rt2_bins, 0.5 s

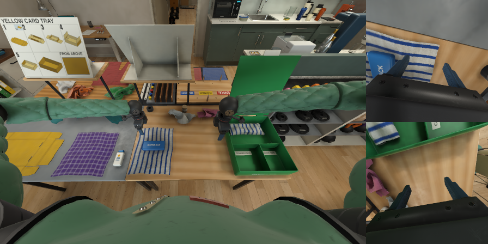R 531 -206 163, 0 0 -100, -100 0 0, 85. L 637 283 47, 1 0 -100, 100 0 1, 86. Base. Head 0 52. Camera 139 1 764, 61 0 -79, 0 -100 0

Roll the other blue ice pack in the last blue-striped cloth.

0 128 128 128 128 128 128 57 133 105 128 128 128 128 56 122 152 128 128 128
